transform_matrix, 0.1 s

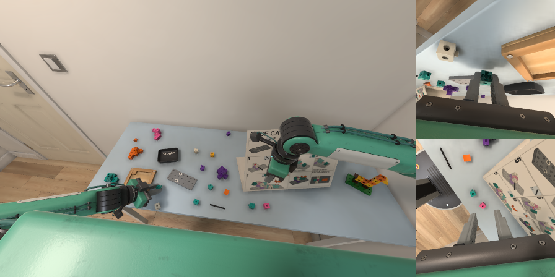R 391 -177 1005, 0 0 -100, 94 -34 0, 32. L 367 268 815, 52 -45 -73, 69 72 5, 19. Base. Head 6 50. Camera 130 9 1487, 64 7 -77, 11 -99 0
right matrix: 0.337 0.941 0.005 0.391 0.941 -0.337 0.004 -0.177 0.005 0.003 -1.000 1.005; gripper: 0.032
left matrix: -0.501 0.694 0.517 0.367 0.530 0.719 -0.450 0.268 -0.684 0.049 -0.728 0.815; gripper: 0.019
base: 0.000 0.000 0.000
head: 0.110 0.873

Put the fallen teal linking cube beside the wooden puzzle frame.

left matrix: -0.530 0.669 0.521 0.365 0.499 0.743 -0.446 0.270 -0.686 0.024 -0.728 0.802; gripper: 0.000
